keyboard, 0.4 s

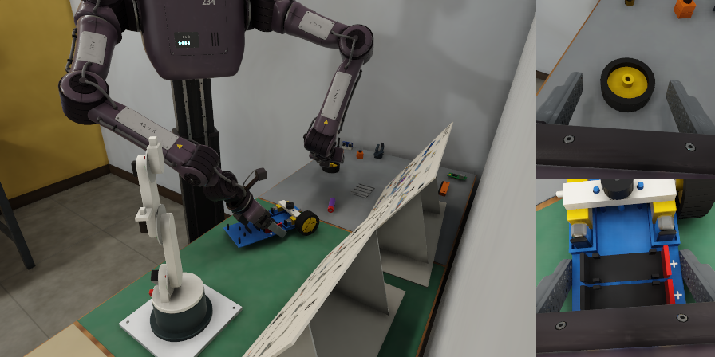R 8 524 759, 59 74 33, 50 -1 -87, 99. L 229 486 1121, 28 53 80, 94 0 -34, 81. Base. Camera 546, 0 45 89, 100 0 0

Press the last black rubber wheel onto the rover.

R> x14 L> d5 f12 w7
